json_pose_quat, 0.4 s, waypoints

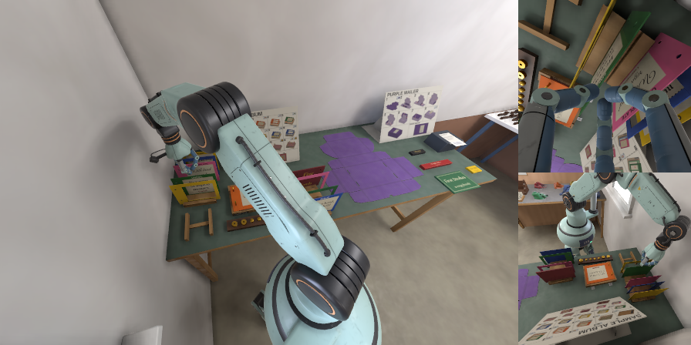R 578 37 184, -13 -4 -99, 83 -55 -8, 7, tips 0 -16 143, 8 4 141, -8 4 141. Base. Head -43 50. Camera 27 157 731, 47 -45 -76, -69 -73 0
{"arm": {"position": [0.578, 0.037, 0.184], "rotation": [0.011, -0.879, -0.472, 0.066], "gripper": 0.007, "thumb": [0.000, -0.016, 0.143], "index": [0.008, 0.004, 0.141], "middle": [-0.008, 0.004, 0.141]}, "base": [0.000, 0.000, 0.000], "head": [-0.757, 0.865]}

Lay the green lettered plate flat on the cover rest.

{"arm": {"position": [0.575, 0.038, 0.147], "rotation": [0.015, -0.877, -0.475, 0.068], "gripper": 0.029, "thumb": [0.000, -0.022, 0.147], "index": [0.020, 0.011, 0.147], "middle": [-0.019, 0.011, 0.146]}, "head": [-0.755, 0.865]}
